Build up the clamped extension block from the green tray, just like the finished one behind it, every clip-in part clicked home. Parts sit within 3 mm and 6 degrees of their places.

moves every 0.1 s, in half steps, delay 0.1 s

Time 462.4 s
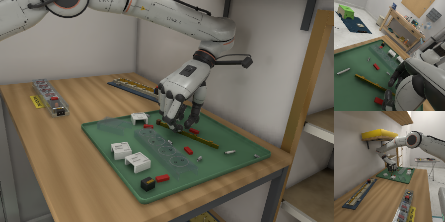C522 R517585427500600500428500431001t525550655i526583656m509561605r486557593l470556585e442502419

R498508499
hold
hold
Rt500504500i500498500
Rt500506500i500496500
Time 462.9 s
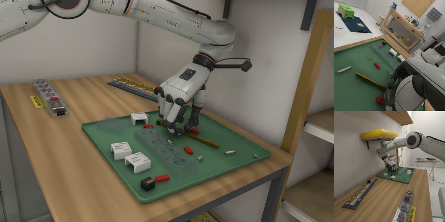C522 R517587426500600500428500431000t525551655i526583656m509561605r486557593l470556585e442503419

Ri500496500
Rt499504500i500495500
Rt499503500i500495500
Rt500498500i501495500
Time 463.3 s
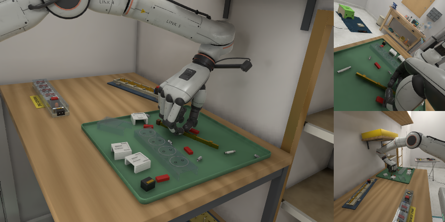C522 R517587427500600500428500431000t524557655i526578657m509561605r486557593l470556585e442503419

Rt500500499i500499499
Rt501503498i501498498m500501498r500500498l500500498
Rm500500496r500500496l500500496
Ri500497499m500500495r500500496
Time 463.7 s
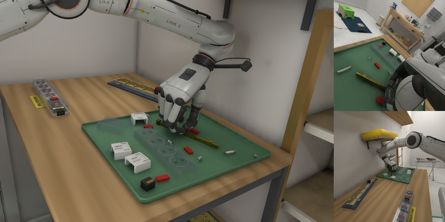C522 R517587427500600500428500431000t525557654i527577656m509562603r486557591l470556583e442503419

Rt500503499m500500495r500500496l501501496
Rt500504499i500496498m500500496r500501496l501501497
Rt501505498m500500496r500501496l501501497
Rt501506498i501495497m500500496r500501497l500501497
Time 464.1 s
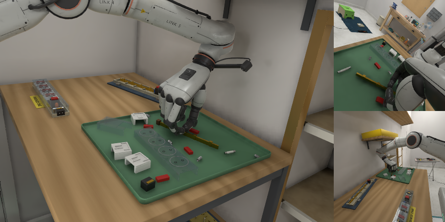C522 R517587426500600500428500431000t524557654i526576656m509562597r486558586l470557578e442503419

Ri501494497m500500496r500501497l500501497
Rt501507497m500501496r500501497l500501497
R498496499
R498492499i501493496m500501497r499501497l500501498
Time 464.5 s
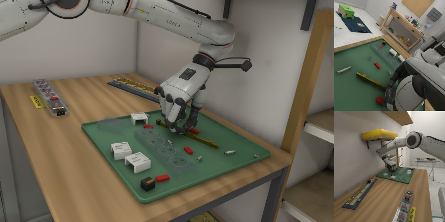C522 R517587426500600500428500431000t524557654i526577657m509563592r486559582l469558574e442503419

R498484499
R498478499
R498472499m500501499r500502498l500500499
R498468499
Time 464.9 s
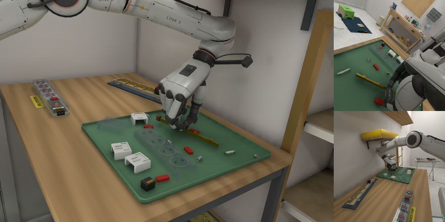C522 R517583426500600500428500431000t524557654i526577657m509563590r486560580l469559573e442502419

R500466500
R498470499
R497482501
hold
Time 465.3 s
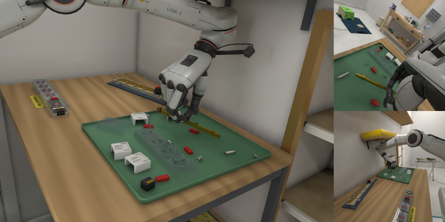C522 R517577426500600500428500431000t524557654i526577657m509564589r486561579l468559572e441500419

R498500499
hold
hold
hold
R500500493500494500500
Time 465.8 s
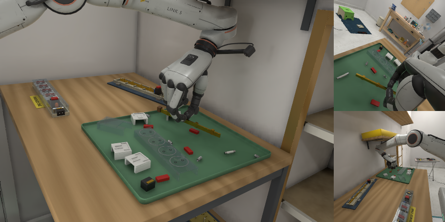C522 R517577426500600500428500431000t524557654i526577657m509564589r486561579l468559572e441501419

R505504484500484500500
R512510468500472500500
R515514453500458500500
R512514451501444498500
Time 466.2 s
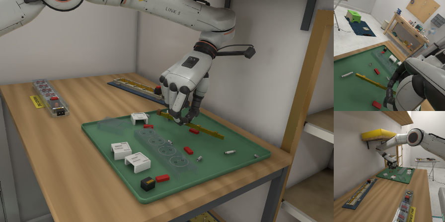C522 R519579421499600500440500420000t524557654i526577657m509564589r486561579l468559572e439496417

R504512461501434498500
R487502490499428497500
R467494520498426496500
R447486548496426495500
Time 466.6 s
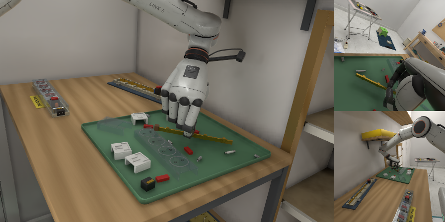C522 R519582416499600500486500401000t524557654i526577657m509564589r486561579l468559572e426480416

R435482564498424496500
R430478573498424496500
R430480573498424496500
R431482571499424497500
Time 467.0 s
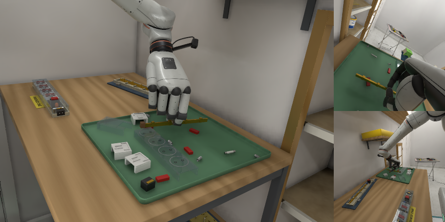C522 R506579430502600498542497409000t524557654i526576657m509564589r486561579l468559572e404465414

R431482571501426498500
R433482575501428498500
R438486579501430498500
R445492586503434499500
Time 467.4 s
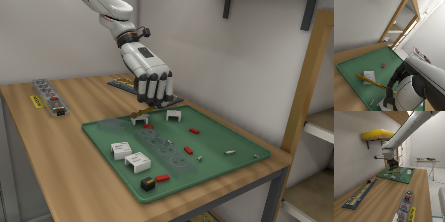C522 R493576444505600498580495440000t524557654i526576657m509564589r486561579l468559572e391459410

R451498596503438499500
R459504606504446500500
R466510614504450500500
R468512618503450502500
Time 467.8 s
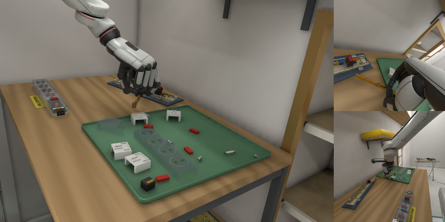C522 R481576468506600501599494487000t524557654i526576657m509564589r486561579l468559572e383457409

R468512618503450502500
R470510619504452500500
R471510617504450500500
R482506603504450500500
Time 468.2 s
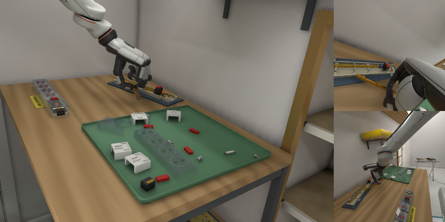C522 R474579494505600502597495524000t524557654i526576657m509564589r486561579l468559572e387459416

R492502590506450501500
R502498564506458501500
R509496540504468500500
R513494526504474500500
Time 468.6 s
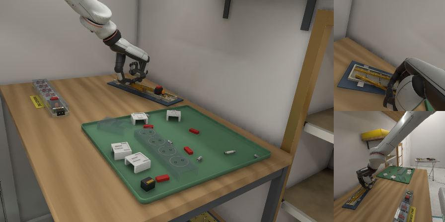C522 R472581512504600504583495555000t524557654i526576657m509564589r486561579l468559572e391462421

R513496521503478502500
R513498514503482502500
R510498506504488500500
hold
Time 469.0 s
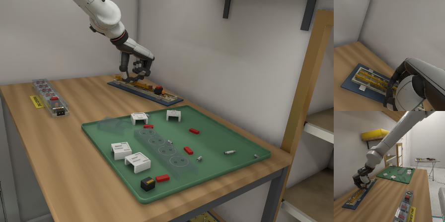C522 R474581516502600505574495568000t524557654i526576657m509564589r486561579l468559572e394463422

hold
hold
hold
hold
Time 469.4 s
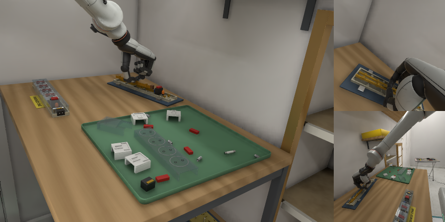C522 R475580516502600506573494568000t524557654i526576657m509564589r486561579l468559572e394463422

R502498497
hold
hold
R499498497
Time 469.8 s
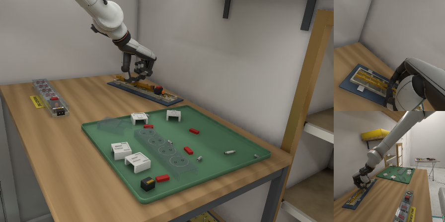C522 R475581516502600506573494568000t524557654i526576657m509564589r486561579l468559572e394463422

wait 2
R501500498500502500500
R500502500
R500504500502502501500
R500504500
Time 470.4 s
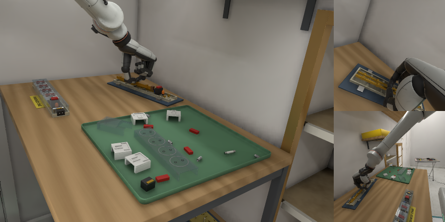C522 R475581517502600507574494567000t524557654i526576657m509564589r486561579l468559572e395464422

R499506497
R499508497
R499506497
R499504497
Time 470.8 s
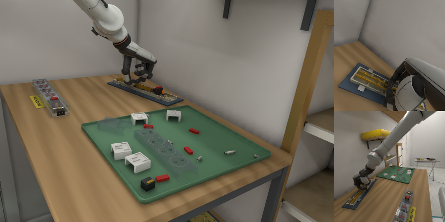C522 R475584517502600507574494567000t524557654i526576657m509564589r486561579l468559572e396464423

R498502499
hold
hold
R500502500
